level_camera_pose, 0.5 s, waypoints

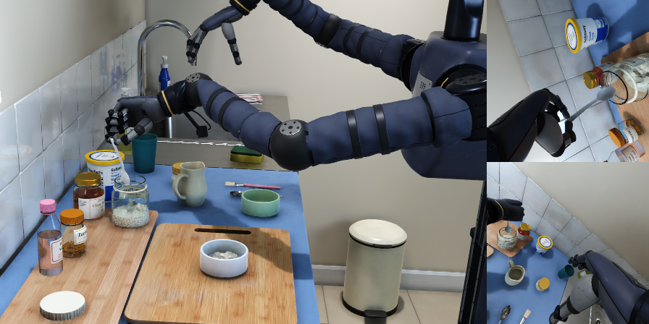R -60 284 1660, 0 100 0, -100 0 3, 96, tips 15 -12 123, 21 106 124, 4 106 125, -13 107 122, -28 104 102. L -266 422 1359, -58 47 -67, 72 -8 -69, 0, tips 18 -35 107, 19 -55 108, 7 -44 65, -10 -43 58, -22 -41 53. Camera 631, 1 32 95, 100 -4 0
R485571665500600500400500503096t500500500i500500500m500500500r500500500l500500500 L433605590442547433572492431000t500500500i500500500m500500500r500500500l500500500

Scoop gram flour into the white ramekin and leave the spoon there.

L435620592440539431572489431000t500495497i501504498
